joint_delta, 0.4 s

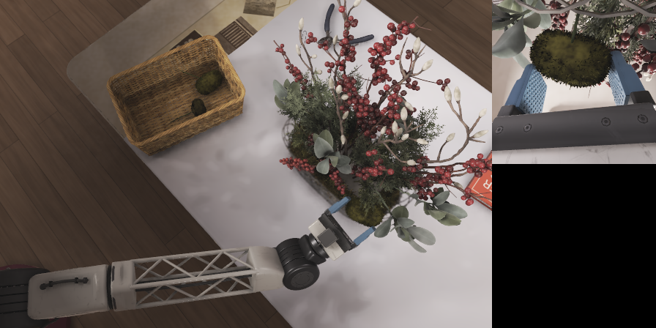R joints 33 79 -14 39 147 49 -145, 1252 -718 218, 89 -9 45, 11 99 -2, 74. Camera 974 -724 1124, 18 28 -94, 75 -66 -5

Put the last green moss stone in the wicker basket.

R505474503542506519493490
